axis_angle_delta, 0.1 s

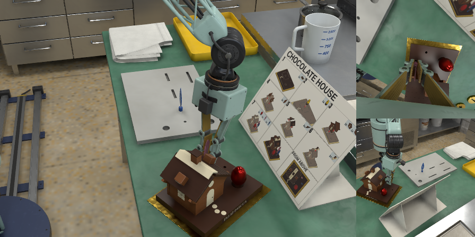R 803 -373 69, -13 -7 -99, 53 -85 -1, 13. Camera 512 -1253 909, 18 78 -61, 97 -23 0

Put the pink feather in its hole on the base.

position: 0.0 0.0 -0.5; rotation: 0.03 0.37 -0.93 0.5; gripper: 0.9
